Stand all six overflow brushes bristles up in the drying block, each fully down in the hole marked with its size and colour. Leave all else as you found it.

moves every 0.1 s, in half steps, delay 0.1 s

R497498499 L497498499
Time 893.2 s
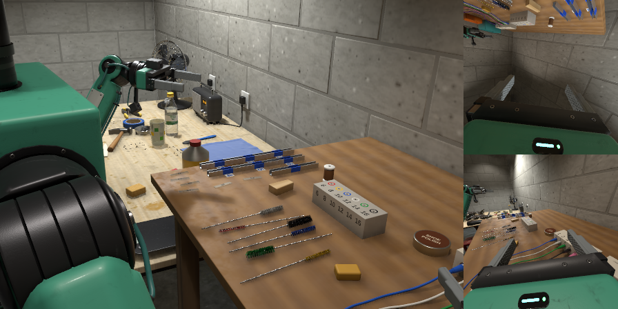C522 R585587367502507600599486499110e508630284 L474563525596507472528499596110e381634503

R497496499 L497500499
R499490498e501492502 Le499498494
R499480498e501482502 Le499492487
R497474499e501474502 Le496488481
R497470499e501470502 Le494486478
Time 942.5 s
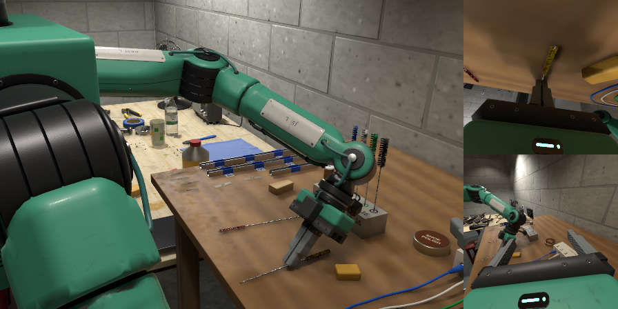C522 R585568367502507600599486499110e508611283 L526620413446579471548501412002e482548481

L500444504
L502422511e500452507
L507404524499500498500
L514394536501500495500
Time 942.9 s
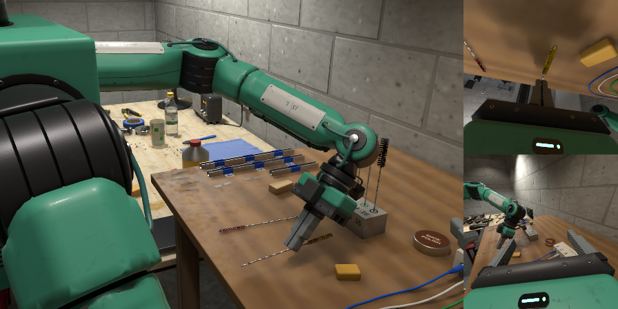C522 R585568367502507600599486499110e508611283 L527608415446579471548501412002e481539484

L520398549509502480500
L522414557519502465500
L523434558523502456500
L523450558524502451500e461416532
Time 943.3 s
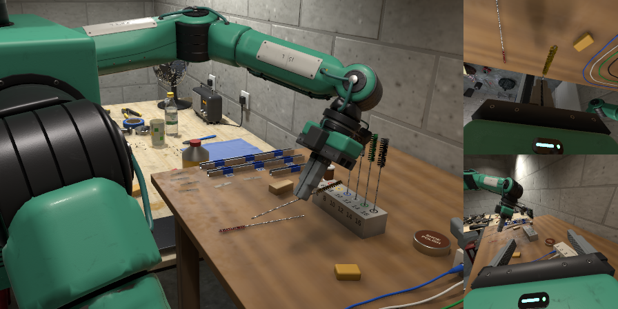C522 R585568367502507600599486499110e508611283 L532587426462590480547500412002e475521491

L525466557526502450500
L528470558525500448500
L529478560525500448500
L530482562526502450500
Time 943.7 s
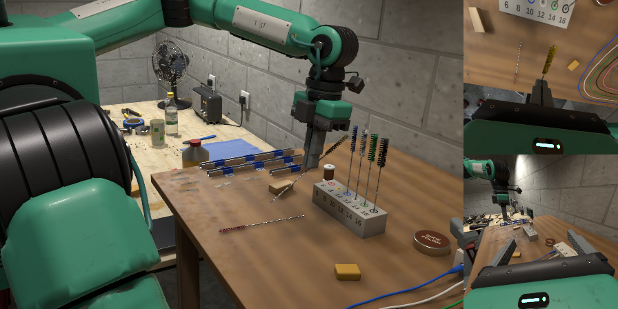C522 R585568367502507600599486499110e508611283 L538580439499600498546499411002e466507498

L531486560528502449500
L532490558527502447500
L533496559525502448500
L533502559526500450500
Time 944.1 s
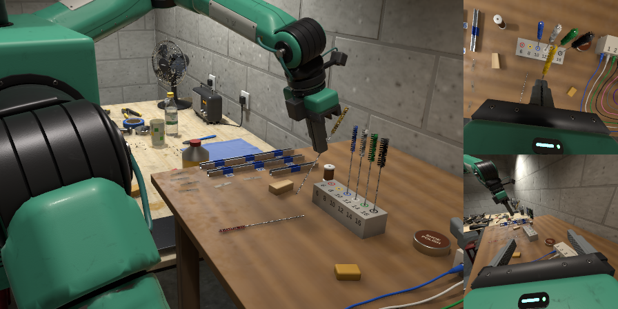C522 R585568367502507600599486499110e508611283 L545578452537591517544499410002e458500503

L535506558526500450500
L538508556523502453500
L540512551517502466500e507524508
L537514546511500479500e510526506
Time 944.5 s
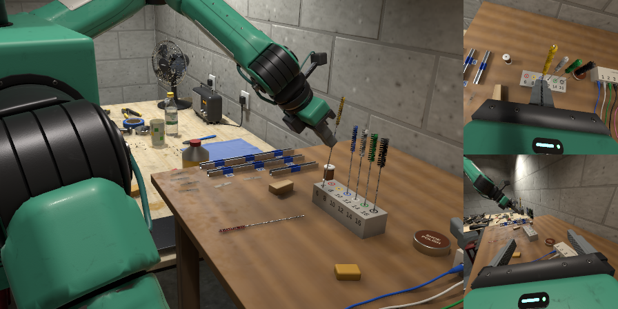C522 R585568367502507600599486499110e508611283 L554580464566569531543500410002e457501505

L528512532506500490500e509522504
L517508518
L508504509
hold
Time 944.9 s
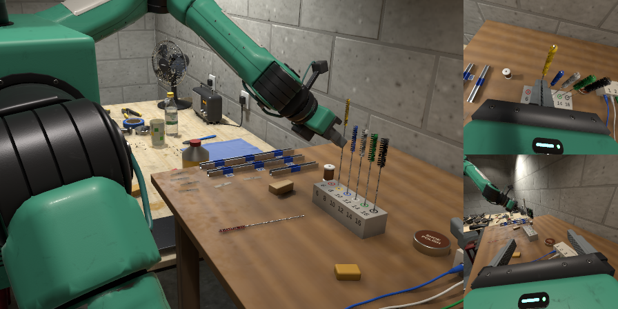C522 R585568367502507600599486499110e508611283 L560583470570563533543500410002e458504505

L498500501
hold
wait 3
L497502502
L497506502
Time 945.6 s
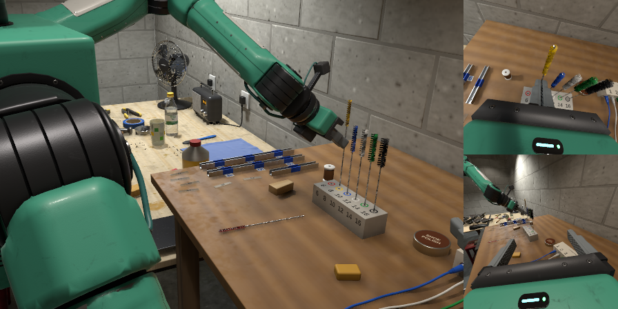C522 R585568367502507600599486499110e508611283 L560583470570563533543500410002e459505505

L498508501
L498508501
L497508502
L497506502
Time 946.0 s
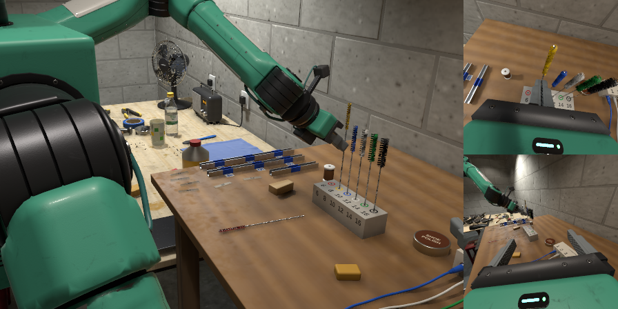C522 R585568367502507600599486499110e508611283 L561585470570563533543500410002e459506505

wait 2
L497498499
hold
L497500499
L498508501
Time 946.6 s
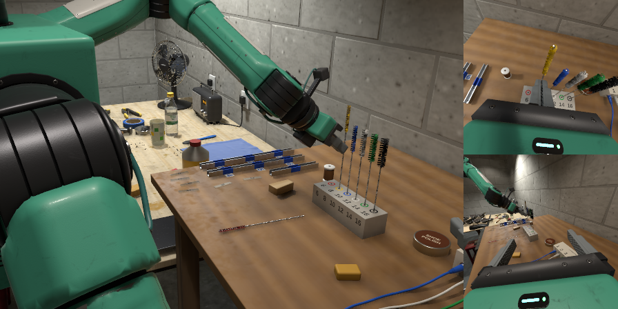C522 R585568367502507600599486499110e508611283 L561586470570563533543500410002e459507505

L497518502502500499500
L496526500
L497528499
L498524501
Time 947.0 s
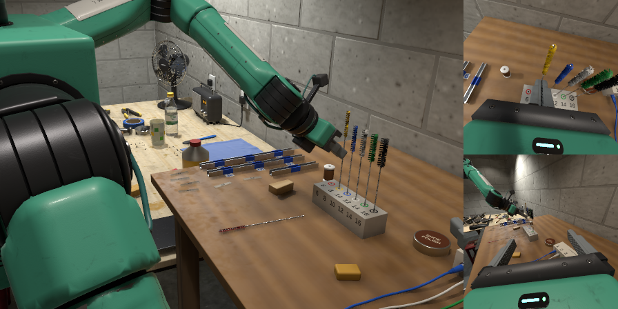C522 R585568367502507600599486499110e508611283 L560591470570563533543500410002e461510505

L497520499
L496514500
L498508501
hold
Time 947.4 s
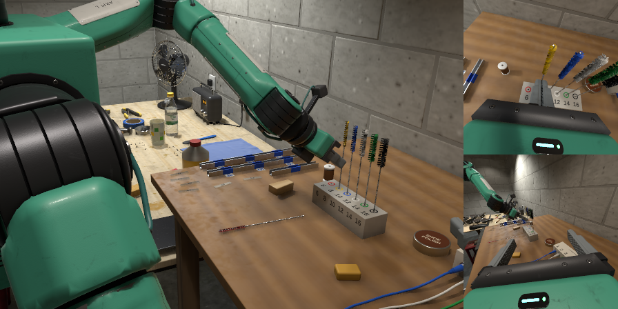C522 R585568367502507600599486499110e508611283 L560595470570563533543500409002e462513506

hold
hold
L496502500500500500512
hold
hold
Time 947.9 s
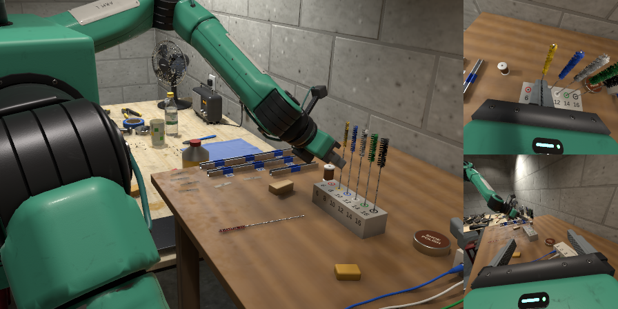C522 R585568367502507600599486499110e508611283 L560595470571562533543500409014e462513506

hold
L491496496
L479498492
L463500485491490496500
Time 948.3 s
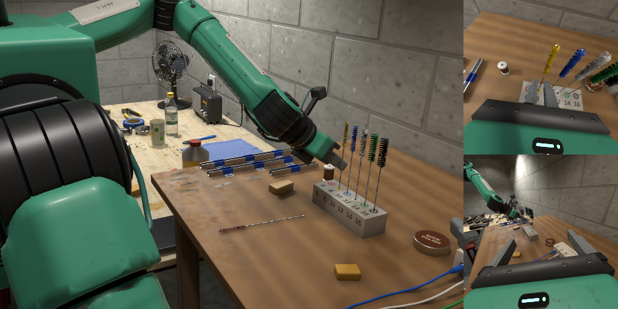C522 R585568367502507600599486499110e508611283 L559595470571562533543500409014e461513506

L447500473476474491500e494514510
L441502468465462484500
L447504469455452480500
L454504474450446479500
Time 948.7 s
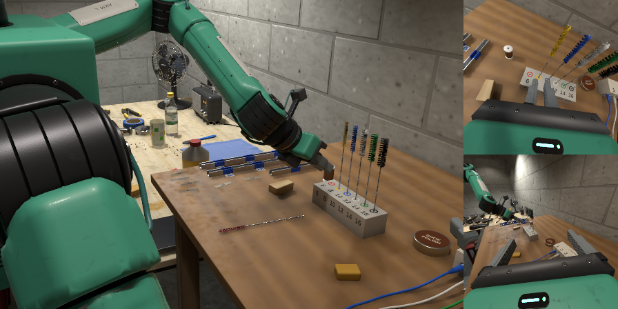C522 R585568367502507600599486499110e508611283 L549596464569563536560479423014e460519510

L459504478448444480500
L460504480447444478500
L460502480449444477500
L461504481449444477500
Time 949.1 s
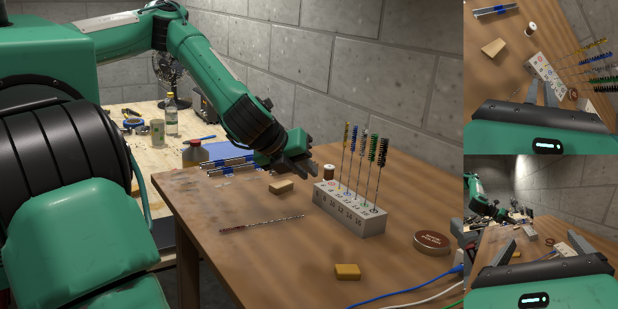C522 R585568367502507600599486499110e508611283 L540597459564567538577445468014e459531513

L464504482450446479500e493556509
Re502502503 L462506483449444477500e492554510
L463506485449444477500
L464508486450444479500
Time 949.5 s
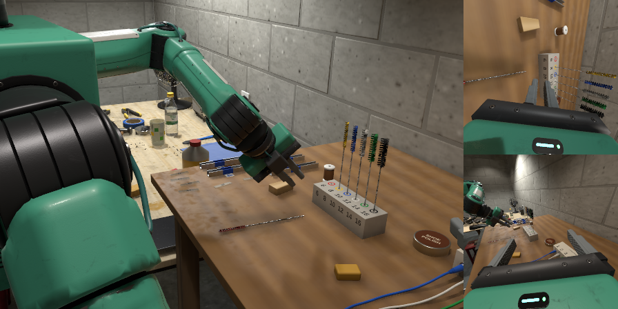C522 R585568367502507600599486499110e508611284 L532598455560571537568431524014e456544516

L462510488448444480500
L463510489447444478500
L467512492449446477500
L467514492449444477500
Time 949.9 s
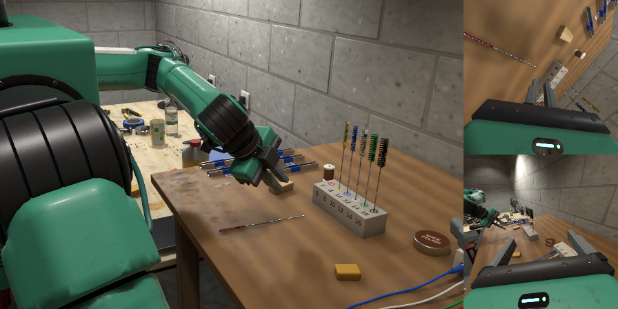C522 R585568367502507600599486499110e508611284 L525600452557576532536442573014e451559518

L468516493450444479500
L469518495450446479500
L469522495452446478500
L469530495455450480500
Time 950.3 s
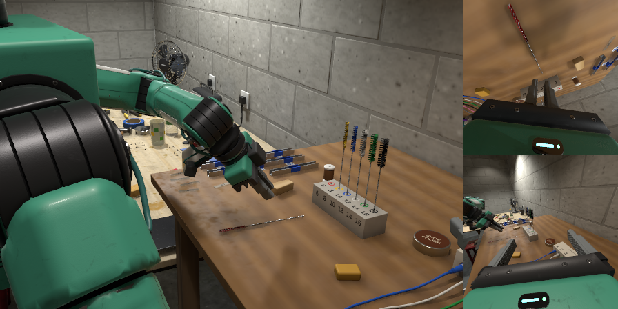C522 R585568367502507600599486499110e508611284 L518604450557578526492474596014e443575518

L472536496465460484500
L479536496477474488500
L487530498488488495500
L493520500496496498500
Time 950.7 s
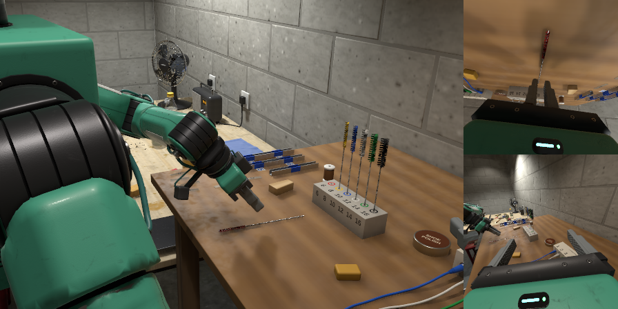C522 R585568367502507600599486499110e508611284 L514612449559577523466499594014e435586516

L497510499e498500501
L497504499
hold
hold
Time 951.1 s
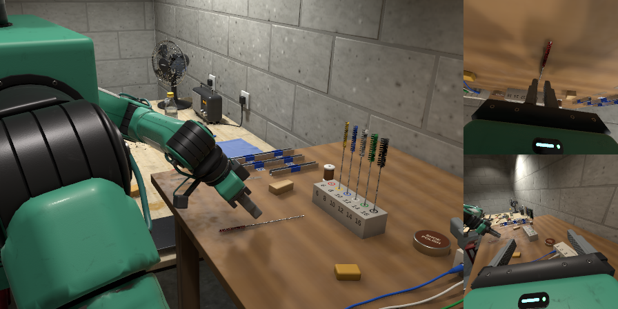C522 R585568367502507600599486499110e508611284 L513614449559577523465499594014e435586517

hold
L500508500
L500518500498500501500
L499522498
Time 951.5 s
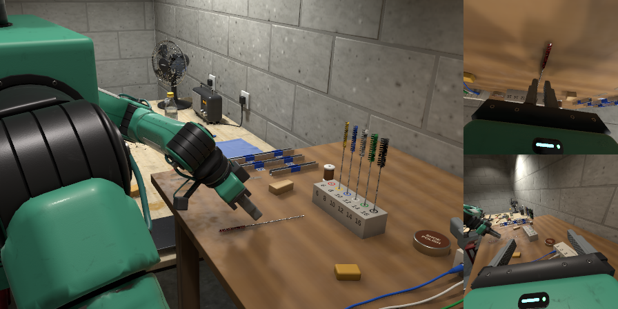C522 R585568367502507600599486499110e508611284 L513617449559578522465500594014e434587516

L498520501
L498516501
L498510501
L497506499
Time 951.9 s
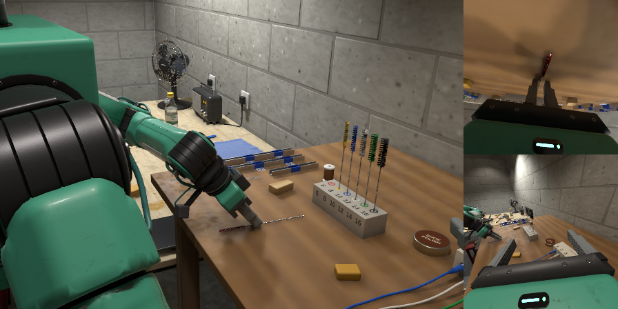C522 R585568367502507600599486499110e508611284 L514620449559578522465500594014e433589516

hold
hold
L497502499500500500486
hold
hold
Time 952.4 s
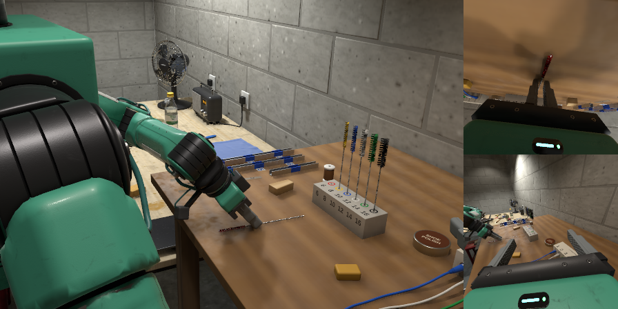C522 R585568367502507600599486499110e508611284 L514620449559577522465500594002e433589516

hold
L498494501
L498482501
L501458502
L502430503
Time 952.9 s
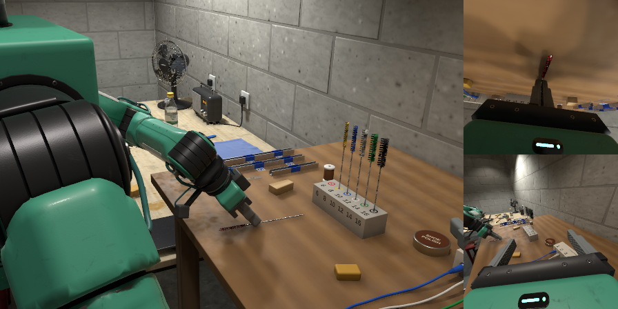C522 R585568367502507600599486499110e508611284 L514618449559578522465500594002e434587516

L510408508503502501500e531450509
L523390514507506503500
L531394517517518509500
L534412517534538515500
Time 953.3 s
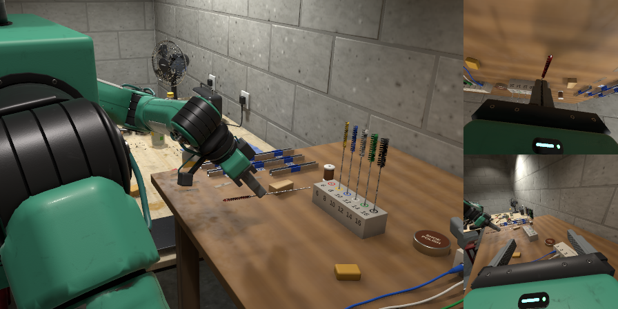C522 R585568367502507600599486499110e508611284 L517597451558578523469496595002e443574518

L534430517545550517500
L530450515547554521500
L526464512547554521500
L526470512549554520500
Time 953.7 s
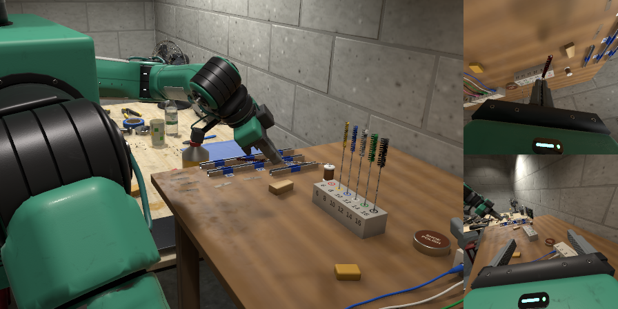C522 R585568367502507600599486499110e508611284 L525584455556578528508461592002e449555519

L524476513549554520500
L524478513549554520500
L524480513549554520500
L524484516550554521500
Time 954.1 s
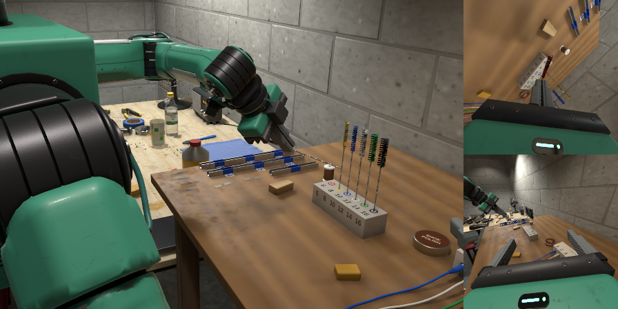C522 R585568367502507600599486499110e508611284 L531579457557575534548436560002e452542519

L523486519550554521500
L523488519549554520500
L524490521549554520500
L524492521549554520500
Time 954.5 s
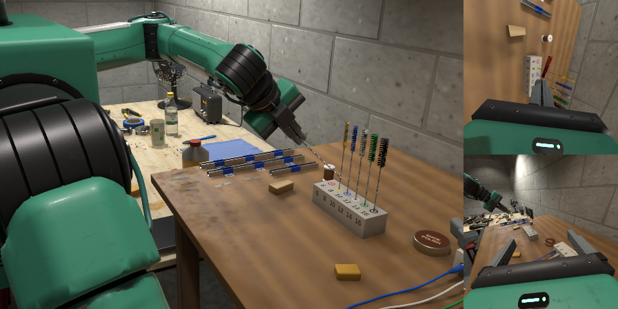C522 R585568367502507600599486499110e508611284 L537577461560571537573433509002e452531518

L524494521550554521500
L524496521550554521500
L522498522547554521500e494456494
L523498523547554521500
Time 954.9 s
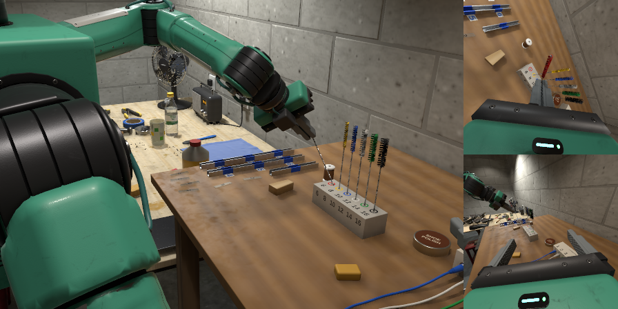C522 R585568367502507600599486499110e508611284 L543577466564566538576452455002e451521518

L524498525550554521500
L528502528549554520500
L534506529541546518500
L538508529532534514500
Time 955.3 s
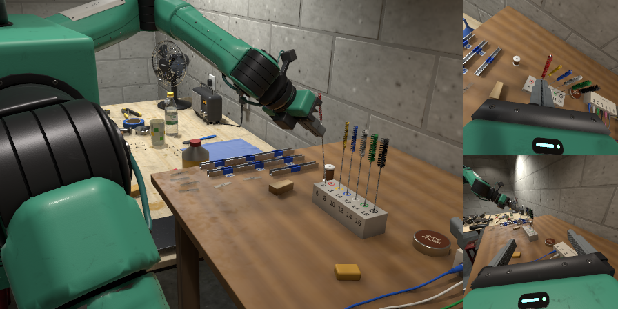C522 R585568367502507600599486499110e508611284 L550577472569564535554487417002e450514517

L535510523518520508500
L525510518508508502500
L513506511
L505502504
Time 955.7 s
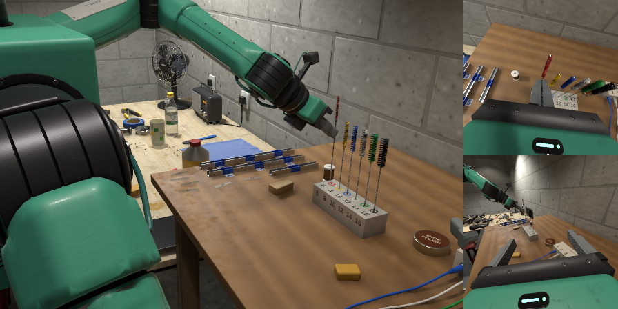C522 R585568367502507600599486499110e508611284 L557580476570563534543500410002e451514515

L500500500
hold
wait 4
L496500500
L494504501
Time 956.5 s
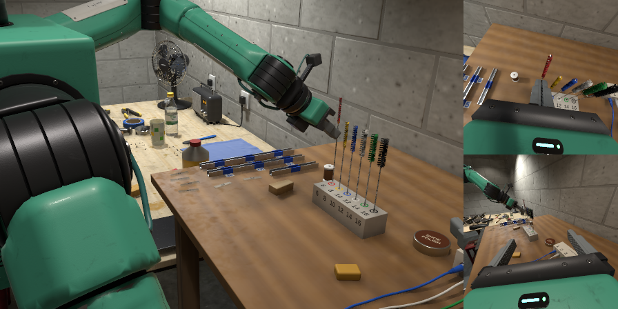C522 R585568367502507600599486499110e508611284 L557580476570563534543500410002e452515515

L496506500
L496508500
L497508499
L498506501
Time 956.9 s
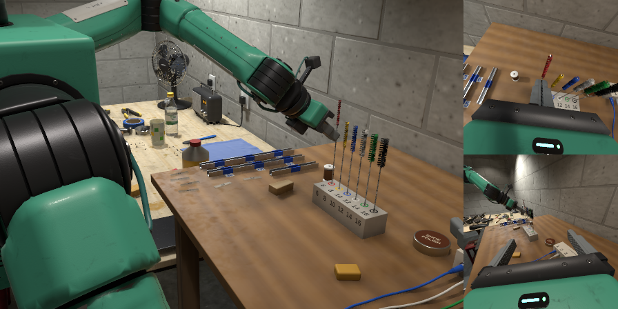C522 R585568367502507600599486499110e508611284 L557582476570563534543500410002e452516516

hold
L496500500
hold
hold
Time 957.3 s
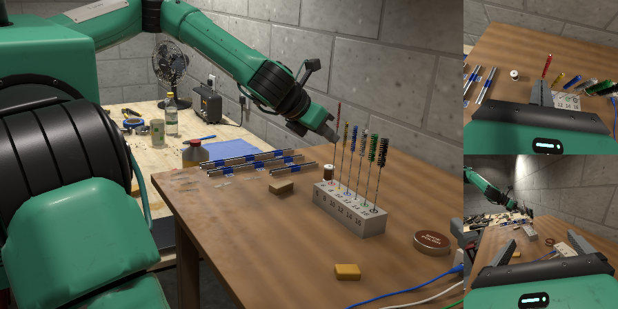C522 R585568367502507600599486499110e508611284 L557583476570563533543500410002e452516516

L498508501
L500518500499500503500
L500526500
L498528501
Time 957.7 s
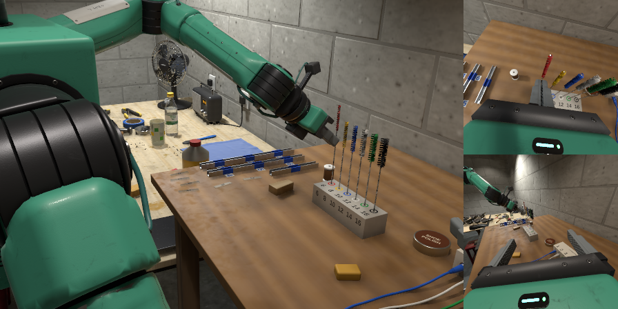C522 R585568367502507600599486499110e508611284 L557586476569564533543500410002e453518515

L498524501
L498520501
L497514499
L496508500
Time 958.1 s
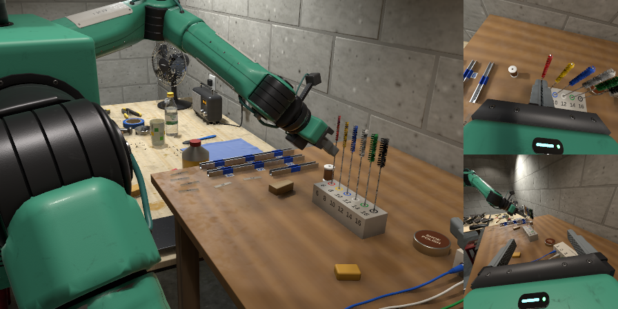C522 R585568367502507600599486499110e508611284 L557591476569564533543500410002e454522515

hold
hold
L498502501
hold
L498502501501500502512
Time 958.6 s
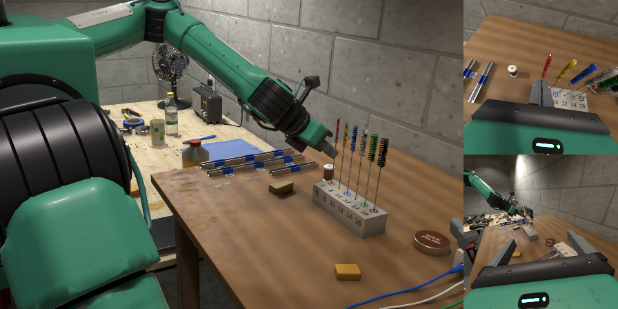C522 R585568367502507600599486499110e508611284 L557592476569564533543500410002e454522515

hold
hold
hold
L495498499
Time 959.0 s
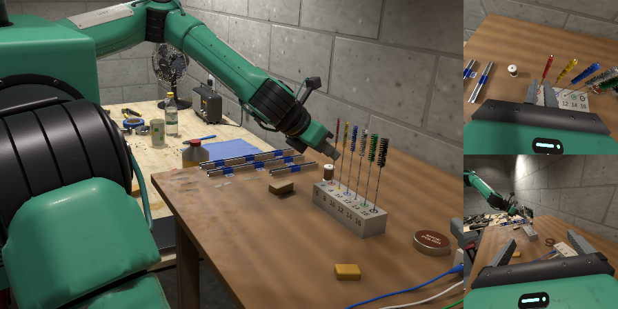C522 R585568367502507600599486499110e508611284 L558592476569564534543501410014e454522515

L486498497
L476496491
L455492480
L436486471499500498540e481484511
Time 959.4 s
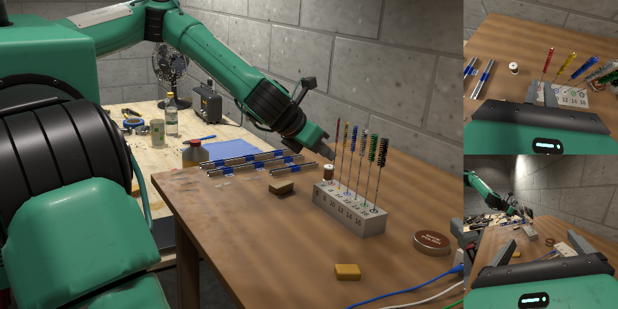C522 R585568367502507600599486499110e508611284 L552592474569564534543501410014e453521516

L426472465499500498540
L423460464500500500540
L435456469501500502540
L452460478498500501540
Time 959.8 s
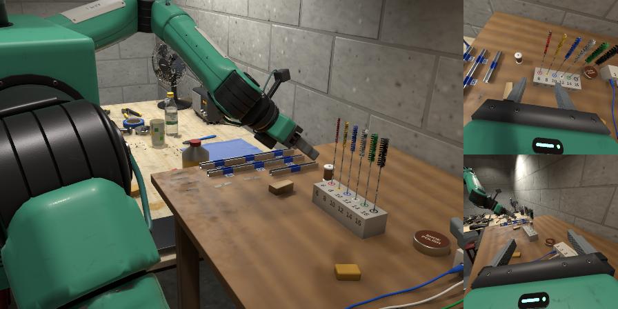C522 R585568367502507600599486499110e508611284 L537584467569564533543501410080e448515518

L471470487498500501530
L483480494
L489488497
hold
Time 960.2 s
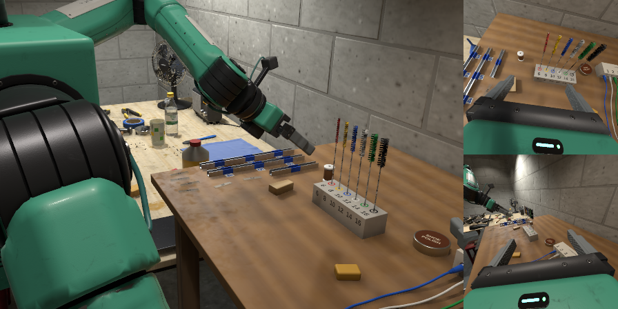C522 R585568367502507600599486499110e508611284 L533580464569564533543500410110e446512519

L496496500
L497498499
hold
hold
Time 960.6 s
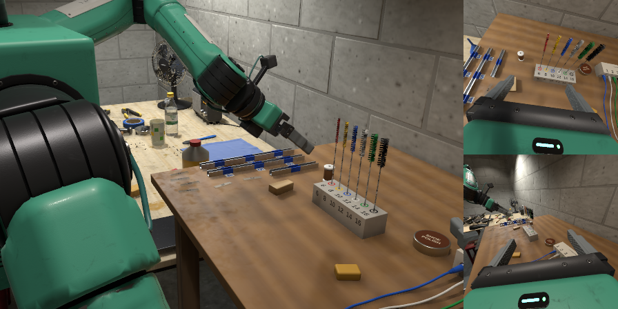C522 R585568367502507600599486499110e508611284 L533580464569564533543500410110e446512519

hold
hold
hold
hold
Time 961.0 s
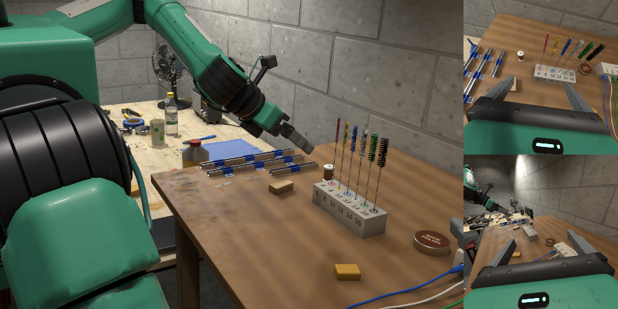C522 R585568367502507600599486499110e508611284 L533580464569564533543500410110e446512519

done
